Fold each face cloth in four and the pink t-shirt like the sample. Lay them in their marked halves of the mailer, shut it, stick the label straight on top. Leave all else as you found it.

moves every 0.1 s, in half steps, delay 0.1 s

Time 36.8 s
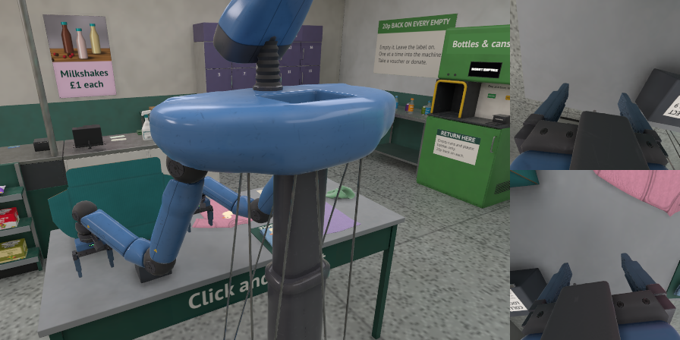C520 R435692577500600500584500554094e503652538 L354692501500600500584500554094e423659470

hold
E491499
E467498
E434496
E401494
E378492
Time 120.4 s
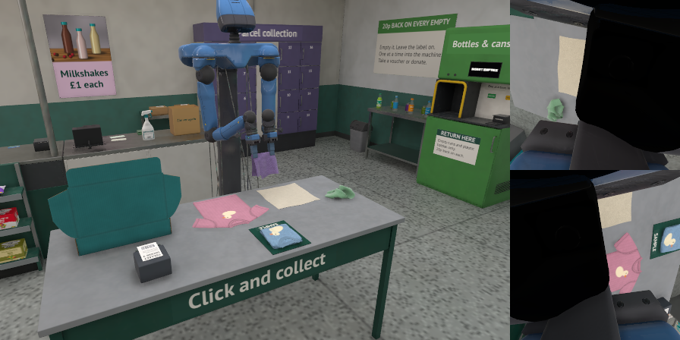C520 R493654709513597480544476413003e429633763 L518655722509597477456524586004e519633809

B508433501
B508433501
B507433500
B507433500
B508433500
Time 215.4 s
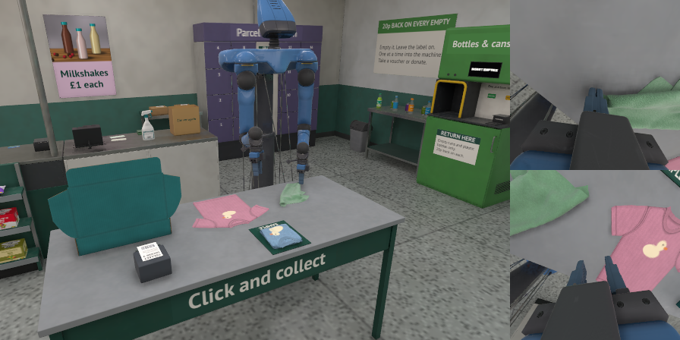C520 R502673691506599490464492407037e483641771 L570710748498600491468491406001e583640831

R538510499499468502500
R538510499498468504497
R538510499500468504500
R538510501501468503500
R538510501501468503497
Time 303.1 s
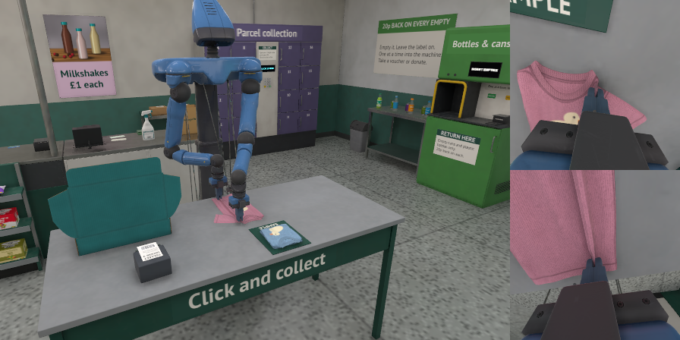C520 R444710694502600501411502455004e372649730 L477710629500600500411500455004e484628705

R512452508501500494500 L512454506
R515450510499500493500 L516450508499500497500
R519452512499500493500 L520450510497500496500
R525450513499500493500 L525452513498500495500
R528450515499500493500 L528452515498500495500
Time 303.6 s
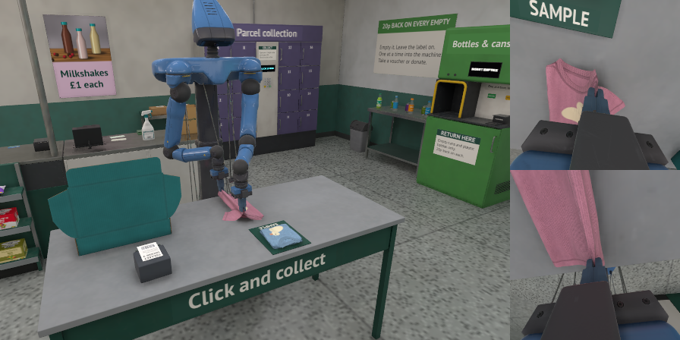C520 R449696696508600500411507455004e372649728 L482696631504600498411502455004e486634712

R530454516499500493500 L530454516497500496500
R532458516497500492500 L532458516496500495500
R534462517497500492500 L534462517496500495500
R536466518497500492500 L535466520496500495500
R537468519497500492500 L537468519496500494500
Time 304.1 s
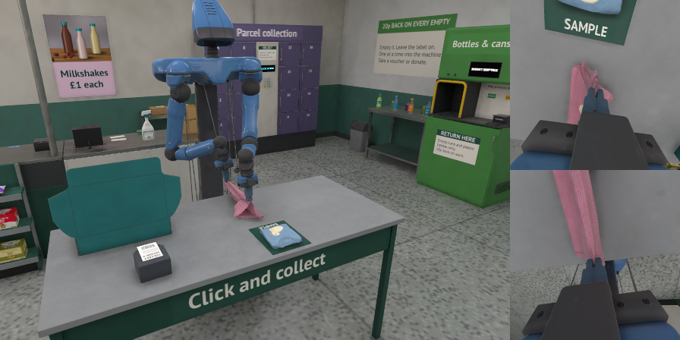C520 R458685701515599498412513455004e376650724 L491685636508599493411504455004e489638719

R539472520499500493500 L539472520498500495500
R537478519498500495500 L537478519497500496500
R536484518 L536484518496500498500
R534488517499500497500 L534488517
R531490518499500497500 L532492516498500499500
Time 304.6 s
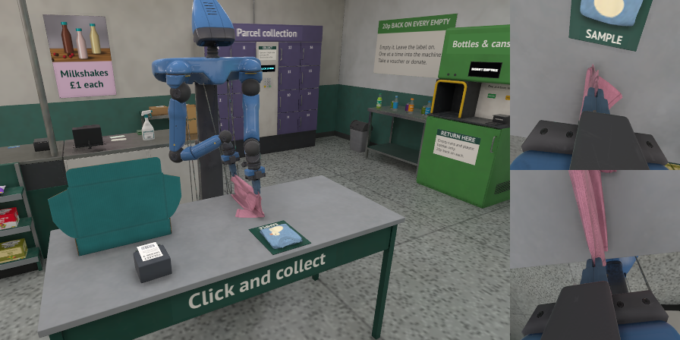C520 R468679706519598496412516455004e384652720 L501679641510599491411505455004e492641724

R524492515 L525494513
R518496509 L516496508
L509498505
R502500501
hold
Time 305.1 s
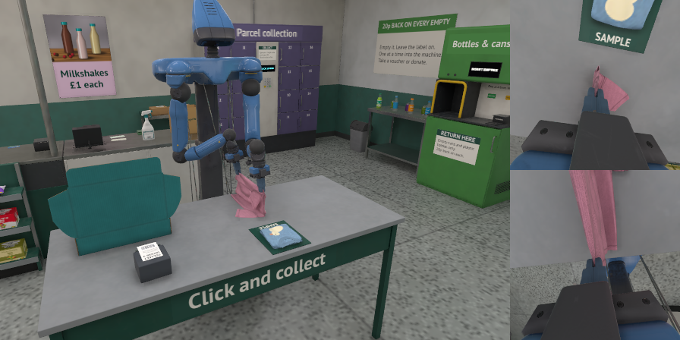C520 R472678708520598496412516455004e387652719 L505678644511599490411505454004e493642726

hold
hold
hold
L498500499
hold
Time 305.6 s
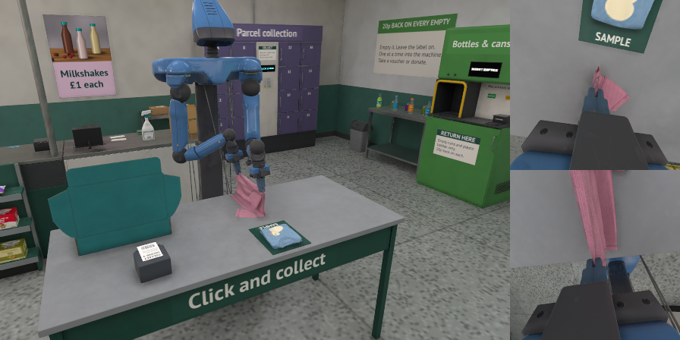C520 R472678708520598496412516455004e387652719 L505678644511599490411505454004e493642726

hold
hold
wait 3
R498506499500500496500 L497504501501500498500
R496512498502500492500 L496512500500500496500
R492516498505498489500 L495518497501500494500
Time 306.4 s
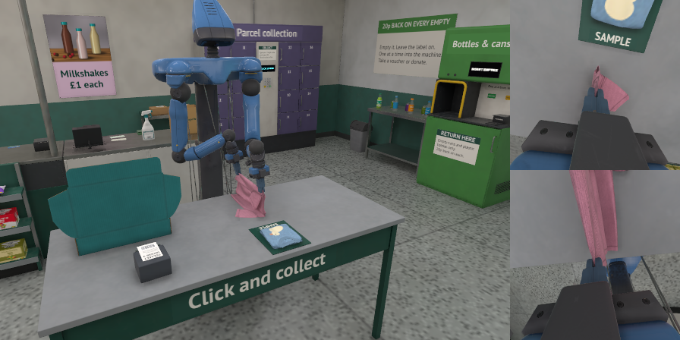C520 R472680708523597496413519455004e385652719 L505679643512599491411507455004e493642726

R490520497509498487500 L491520495504500493500
R488524494511498488500 L486522493504500493500
R482526491510498489500 L480524490503500495500
R479526489508500488500 L479526489503498495500
R479526489508500488500 L477526488505498496500
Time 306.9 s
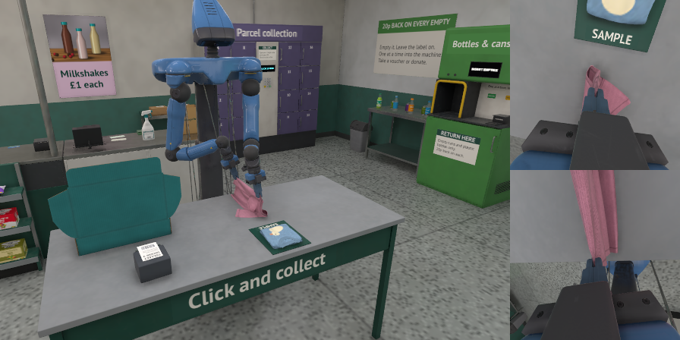C520 R468686706533594505416532456004e373650724 L500686641518598494412513454004e490641724

R478528491510498489500 L477528488505500496500
R479530489509498491500 L477530488505500496500
R479532489507498490500 L479530489505500496500
R480530490507500490500 L479530489503500495500
R480528490506500492500 L480528490502500496500
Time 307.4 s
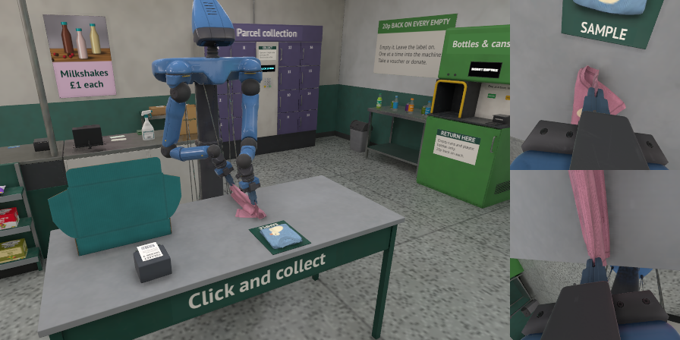C520 R463694703541590513420542458004e368647731 L495694638522598498413519455004e488639720

R481528493505498494500 L482526491502500496500
R484526492505500496500 L482524491
R484522492504500497500 L482522491499500497500
R482520491 L482520491
R481518493 L481518493
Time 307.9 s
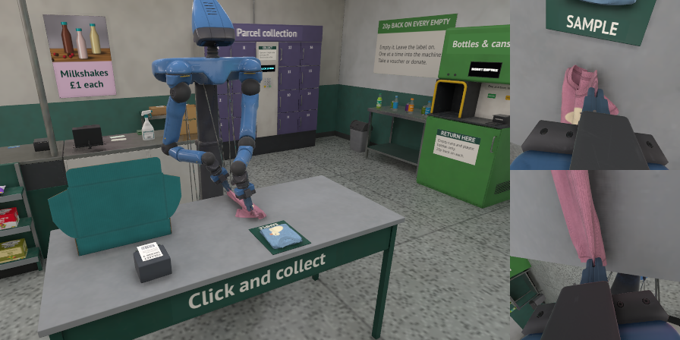C520 R458701701545588517422548459004e367646738 L490701636525597499414522455004e485636715

R481516493 L480516490
R482516491501500503500 L480516490
R480514490500500504500 L480514490497500501500
R480514490499500506500 L480512490496500503500
R482514491499500506500 L480512490
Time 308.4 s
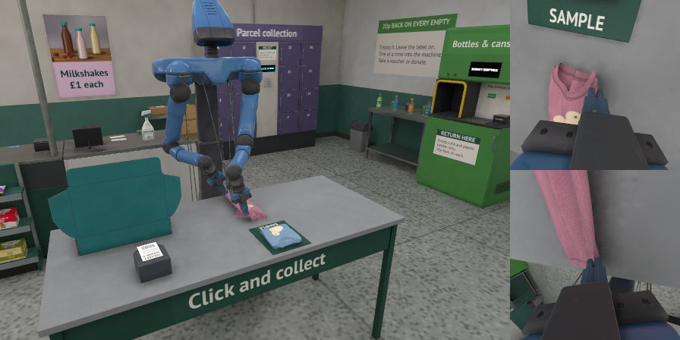C520 R452706698542589517421545459004e369645742 L484706633524597498413520454004e482632711

R482514491499500506500 L480512490498502504500
R480512490498500508500 L480512490
R482512491497500510500 L482514491496500503500
R486510493495500509500 L486510493495500504500
R489508495496498507500 L489506495
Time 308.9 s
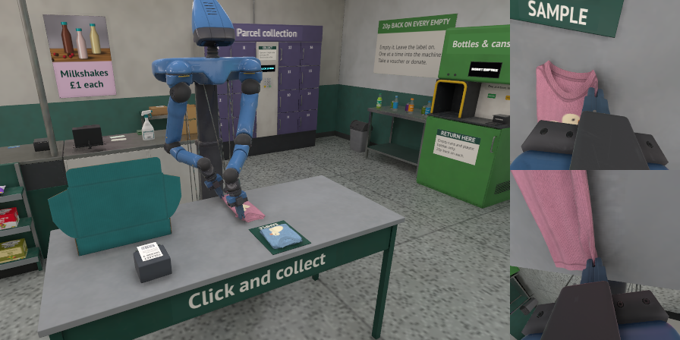C520 R447709695535592515418538458004e370645743 L479709630521598495413517454004e480630708

L495502497
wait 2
L500500500
hold
R500500500500500500511 L500500500500500500510
R498498499 L498500499
R498496499499502502527 L498498499500500500526
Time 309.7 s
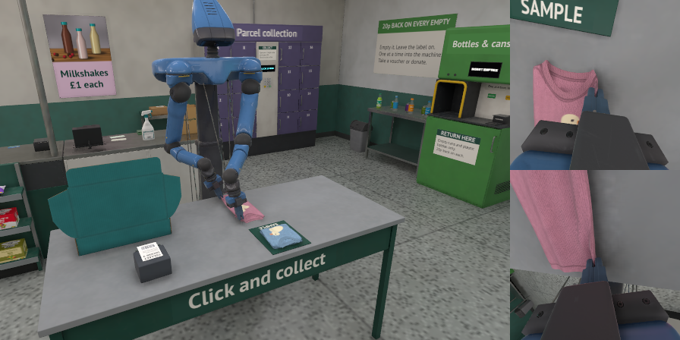C520 R447710695534593514417537457005e370646742 L478710630521598495412516455004e480629708

R495494497497502505500 L495496497499500502500
R489492495496500507515 L489494495498500504522
R488490494496500507500 L488492494498500504500
R488488494495500509500 L488490494498500504500
R488482494495500511500 L488484494497500505500
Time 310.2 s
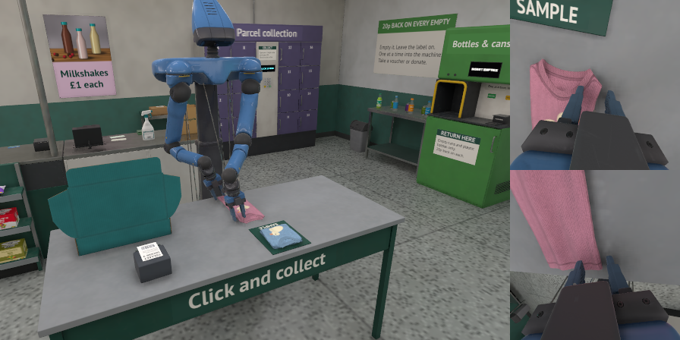C520 R444708694529595512415531457042e369646742 L476708628518598494412514454042e479629707

R488476494495500511506 L489476495495500509506
R491470495494500512500 L498470499495502511500
R495466497494500512500 L509464505495502511500
R498474495494492508500 L515472514498508508500
R499488488496484503500 L519486519501516503503
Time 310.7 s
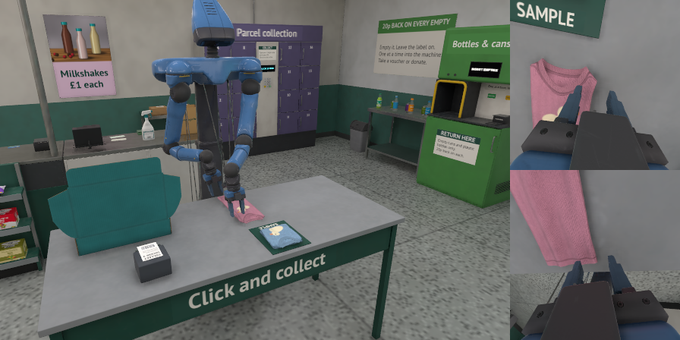C520 R442700692519598506413520455048e369646739 L475701628510599489411504455048e482634714

R499492484496478503500 L525492526502522501500
R499492479495472502504 L530490533504528502500
R500490478495468502500 L533490537505530503500
R500492478495468502506 L531492536504530502503
R503492477495470502500 L527492534504530502500
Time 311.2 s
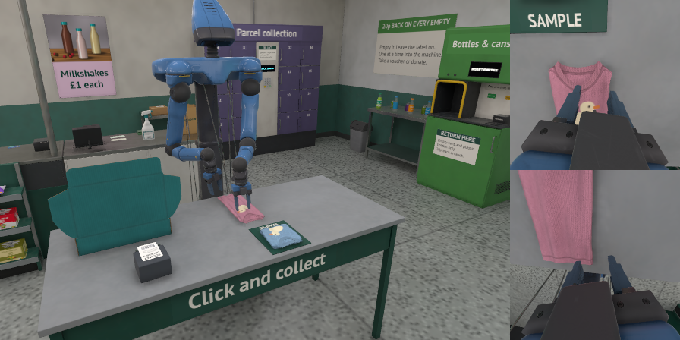C520 R442698687516599506427516434048e374648737 L483698636505599490402503479054e487641723

R503494477495470502507 L526492533505530503500
R506494476494470504500 L524494532505530503500
R507496477494470504500 L519498532504532502503
R511498479495468502500 L518498532502530501500
R510498480495468502503 L517498533504530502500
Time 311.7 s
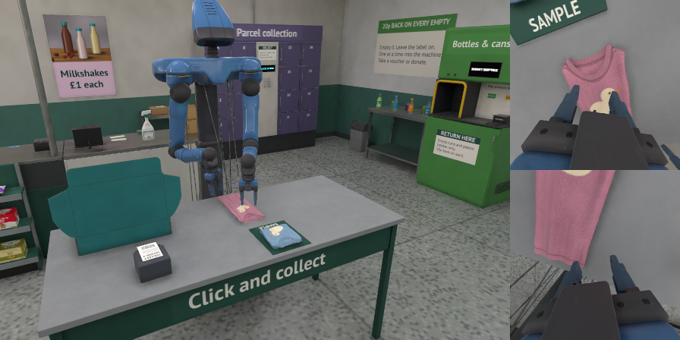C520 R443697680512599505449510415055e380650732 L489696646500600493400501509057e490644730

R513498480496470503500 L518500532502530501500
R513500480497470501500 L517500533502530501500
R515500479497470501500 L514500534502532501500
R515500479496468503500 L512500533500532500504
R516500477496468503500 L511502535501530498500
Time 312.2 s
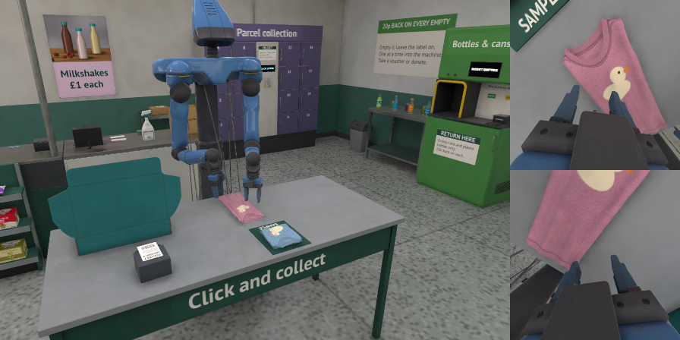C520 R446697675509599505474507404058e385651728 L493696654497600494406500535057e492647736

R516500477497470501504 L509502534501530498505
R517500475497470501500 L508500533502530501500
R517502475495468502505 L503500533502530501500
R517502475495468502500 L500502531500530500500
R518500473496470503500 L496502529500530500500
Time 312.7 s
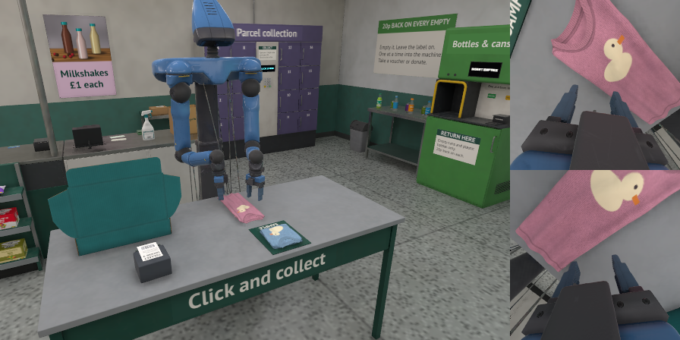C520 R451697669506600504504503400063e391652722 L496697663496600496420499561062e492649744

R519500472497470501500 L492502525500530500503
R520502474497468501500 L488504523503532499500
R523506473497468501500 L486504522501532498500
R527506473497470501500 L485506521499530497500
R522506480497476501500 L485508520501524498500
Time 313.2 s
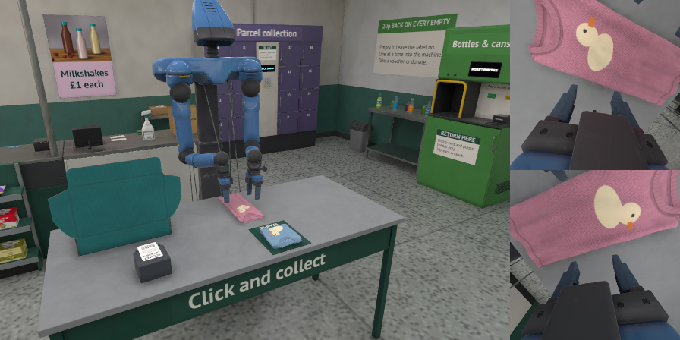C520 R458698660504600502537501407063e400652713 L493698671496600498445500583065e491651752

R515506488497484501500 L489506512501516498500
R510502494499492502500 L495502506
R504500497 L498500504500502500500
hold
hold
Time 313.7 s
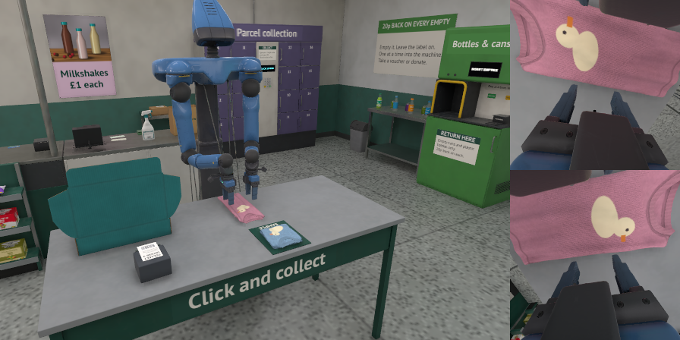C520 R461699658502600502546501411063e402652711 L491699674497600498454500589065e491651754

R510512512497500501507 L486512497501498498505
R517524520497498501500 L474526498502498496500
R512532515499498502500 L480532499
R504534505 L494532499
R500532500 L500532500
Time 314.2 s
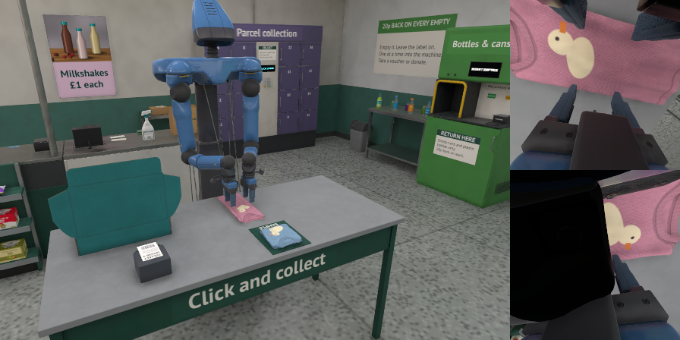C520 R463705661501600501547500412070e402652712 L487705673499600499453500588070e490651753

R500528500 L502530501
R500522500 L500522500
R500516500 L500514500
R500510500 L500508500
R500508500 L500508500
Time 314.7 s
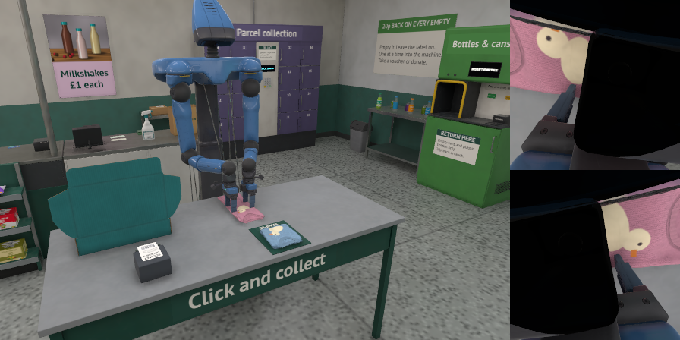C520 R463711660501600501547500412070e402652712 L487711673498600499453500588070e490651753

hold
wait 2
R497504501502500501490 L500502500500500500490
R497504501502500501490 L500502500500500500490
R498504499502500501490 L500502500500500500490
hold
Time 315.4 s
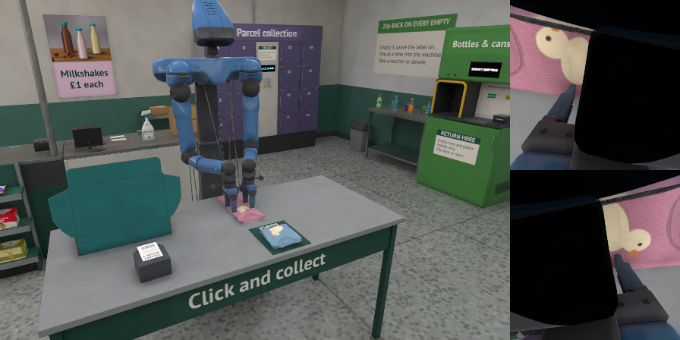C520 R463711660502600501547500412070e402652712 L487711673499600499453500588070e490651754

hold
R499504502
R499504502499500502492 L500502500502500501492
hold
R499504502502500501500 L500502500500500500500
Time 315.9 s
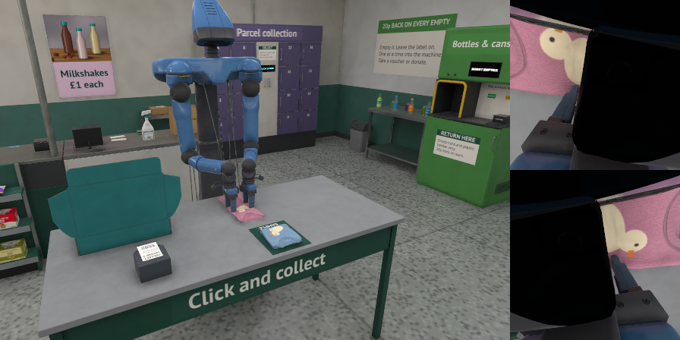C520 R463711660502600500547499412060e402652712 L487711673498600499453500588060e490651753

hold
hold
hold
R497504501502500501492 L501502503500500500492
hold
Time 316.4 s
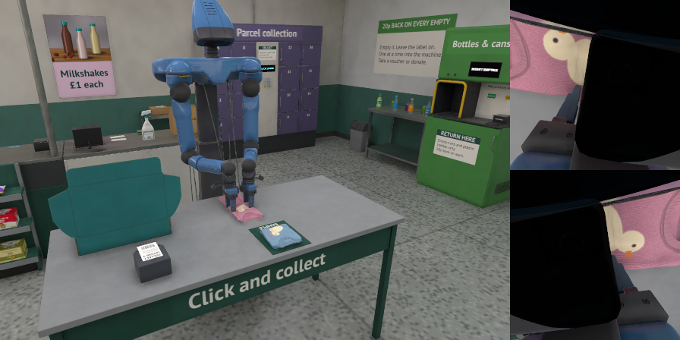C520 R463711660502600500547499412052e402652712 L487711673498600499453500588052e490651753

hold
L500502500
R499504502501500503492 L500502500502500501492
hold
hold
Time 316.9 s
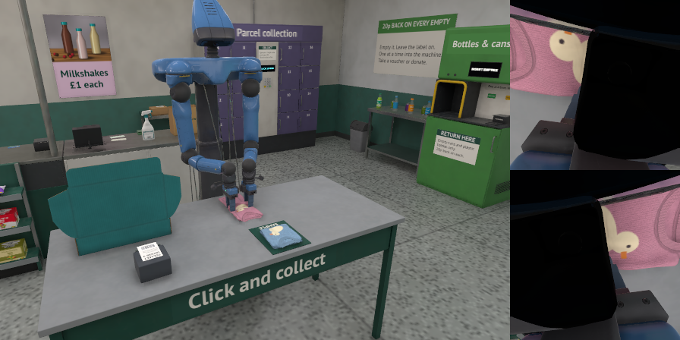C520 R463711660501600500547500412037e402652712 L487711673498600499453500588036e490651753

hold
R497504501500500500492 L500502500500500500492
hold
hold
hold
R499506502502500501490 L500504500501500498492
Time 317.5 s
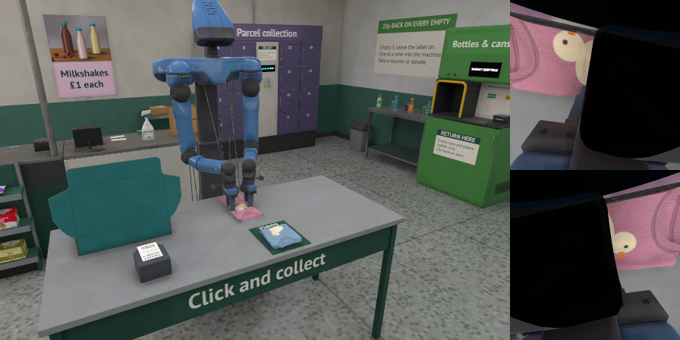C520 R463711660502600500547499412029e402652712 L487711673498600499453500588028e490651753

R499506502502500501490
R497504501502500501503
hold
hold
R500506500501500503490 L501502503500500500490
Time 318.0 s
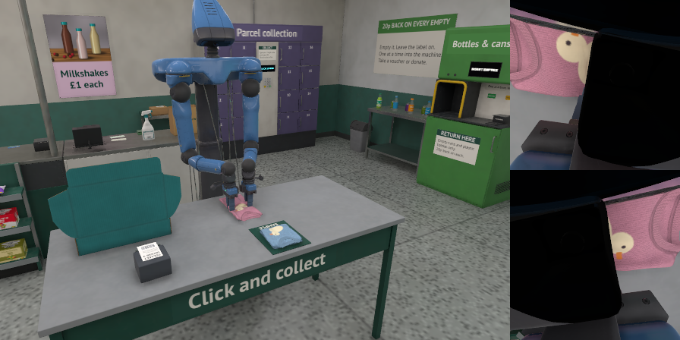C520 R463711660502600501547500412022e402652712 L487711673499600499453500588021e490651753

R500506500499500502490 L501504503500500500490
R498504499500500500490 L500504500
L500504500502500501500
R500506500
hold
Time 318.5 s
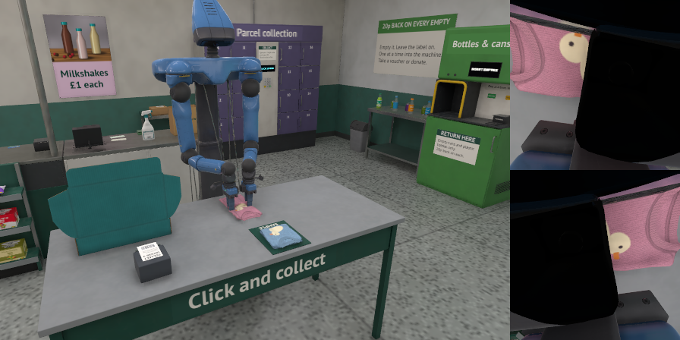C520 R463711660502600500547499412013e402652712 L487711673498600499453500588012e490651753

L502504501500500500503
R497506501501500503493 L502504501500500500495
R499506502501500503493
hold
hold
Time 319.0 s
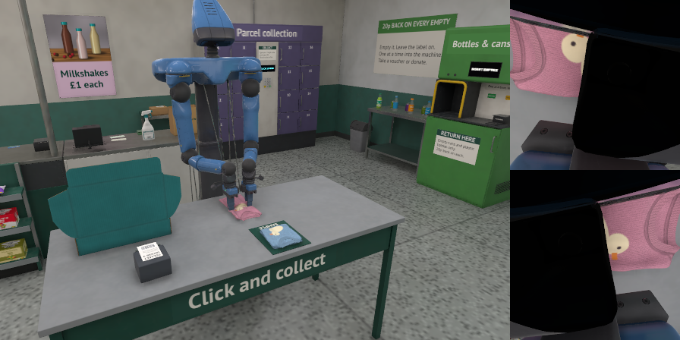C520 R463711660501600500547500412007e402652712 L487711673498600499453501588012e490651754

hold
hold
hold
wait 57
R499494502 L501494503
R499482502500500500500 L501480503
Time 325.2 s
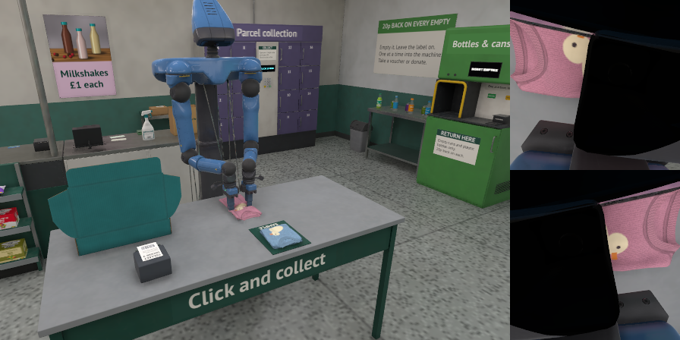C520 R463711660501600500547500412007e402652712 L487711673498600498453501588008e490651754

R500468500498502499500 L502468501498500499500
R502458501496502498500 L502458501496500498500
R503454504496500498500 L503454504496500498500
R503452504496500498500 L502452505495500497500
R504452505495500497500 L504452505495500497500
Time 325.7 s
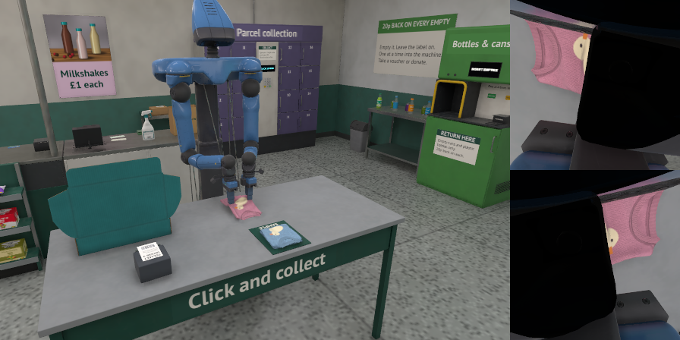C520 R464701661503600498547497412007e401652713 L488701674500600496453503588008e490652755

R504452506493500496500 L504452505496502495500
R504450509491500495500 L505450507492502494500
R506446510489500495500 L506446510488500494500
R507446513488500494500 L507446513488500494500
R506448514486502493500 L506448514488500494500
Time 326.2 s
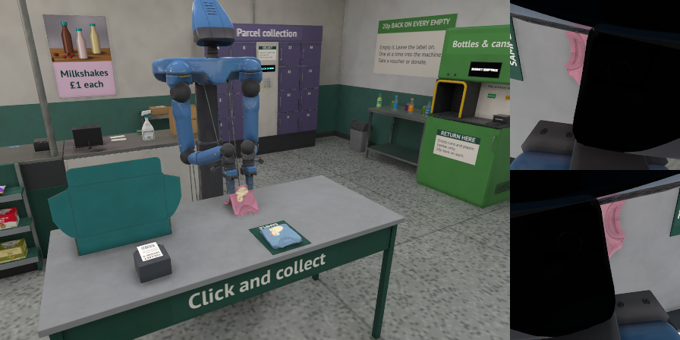C520 R465685663508599488546486412007e399652715 L490685676505599486454515588008e490652760

R504452513488502494500 L504452513488500494500
R505454512488500494500 L505454512488500494500
R506458510488500494500 L504456509488500494500
R503462511489500495500 L504462509489500495500
R503470508491500495500 L503470511491500495500
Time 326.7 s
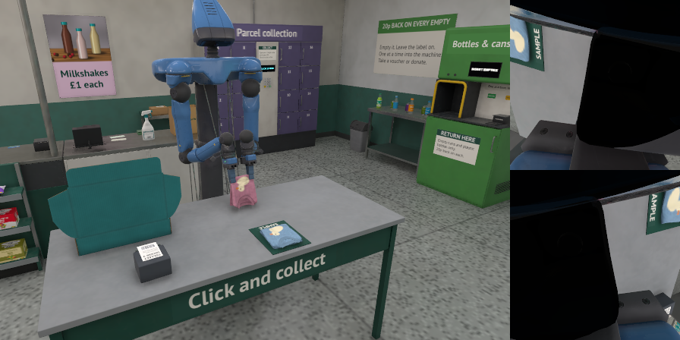C520 R467673667514596476544473415007e397652717 L491673679511596475455527585008e490652765

R502478505493500496500 L503478508493500496500
R501488503 L501490503
hold
L501500498
hold
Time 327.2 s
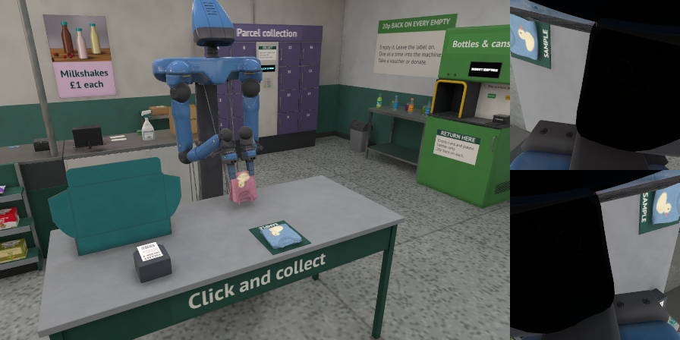C520 R467670667515595473544469415007e397652717 L491670680512595472456531584008e490652766

hold
R502496501 L499496502
R502484501e500484500 L499484502e500484500
R500468500e497466501 L500468500e499466502
R499454502e499458502 L500456500e500458500
